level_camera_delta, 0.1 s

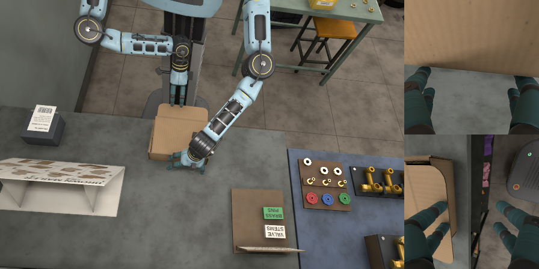R 9 951 649, -1 94 -35, 3 35 94, 69, tips 18 -43 131, 19 42 131, -19 42 131, -19 -43 131. L 57 1009 373, -17 98 2, 98 17 -4, 112, tips 19 66 131, 19 -66 131, -19 -66 131, -19 66 131. Base. Camera 1062, 10 89 45, 99 -12 0

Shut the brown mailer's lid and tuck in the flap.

R504536513497500500501t500500500i500501500m500501500r500500500 L500500500t500500500i500500500m500500500r500500500 B500500500
